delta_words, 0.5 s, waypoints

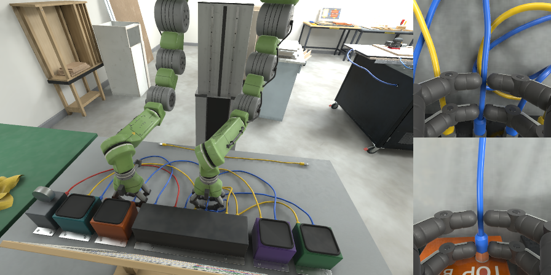R -248 629 417, -1 100 -2, 99 0 -15, 5, tips 19 -12 129, 18 9 130, -18 13 129, -18 -14 129. L 20 630 410, 0 100 0, 99 0 -13, 4, tips 18 12 130, 18 -8 129, -18 -10 129, -18 10 129. Base. Camera 662, 2 61 79, 100 -3 0

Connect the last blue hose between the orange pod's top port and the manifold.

R up 1 away 3 tipaway 1 open 17t500493501i500511501m500507501r500494501 L right 2 up 8 away 7 tipaway 0 open 19t500508501i500489502m500486501r500516502 B501500500
